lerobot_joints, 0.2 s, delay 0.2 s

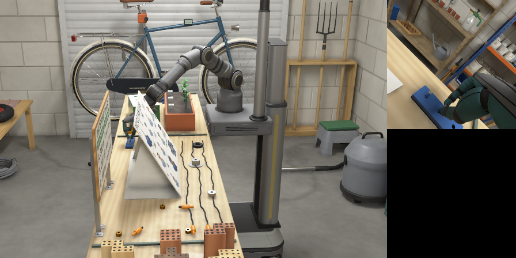R joints -43 47 -2 74 -38 27 69, 547 375 38, 5 13 -99, 100 8 6, 0, tips 13 32 104, 14 47 105, 5 37 56. Torso joints 521. Base. Camera 399 2283 766, -6 -94 -34, -100 7 0
{"j1.pos": -42.9, "j2.pos": 46.8, "j3.pos": -2.3, "j4.pos": 74.0, "j5.pos": -38.3, "j6.pos": 27.4, "j7.pos": 68.9, "grip.pos": 0, "thumb_x.pos": 13.1, "thumb_y.pos": 31.6, "thumb_z.pos": 104.3, "index_x.pos": 14.1, "index_y.pos": 46.6, "index_z.pos": 105.3, "middle_x.pos": 5.4, "middle_y.pos": 36.9, "middle_z.pos": 55.7, "t1.pos": 521.1, "forward.pos": 0.0, "left.pos": 0.0, "turn_left.pos": 0.0}

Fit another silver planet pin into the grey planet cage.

{"j1.pos": -41.5, "j2.pos": 44.2, "j3.pos": -0.3, "j4.pos": 73.1, "j5.pos": -36.7, "j6.pos": 30.7, "j7.pos": 65.6, "grip.pos": 0, "thumb_x.pos": 13.7, "thumb_y.pos": 33.1, "thumb_z.pos": 103.3, "index_x.pos": 13.9, "index_y.pos": 45.2, "index_z.pos": 104.8, "middle_x.pos": 5.4, "middle_y.pos": 36.9, "middle_z.pos": 58.3, "t1.pos": 521.1, "forward.pos": 0.0, "left.pos": 0.0, "turn_left.pos": 0.0}
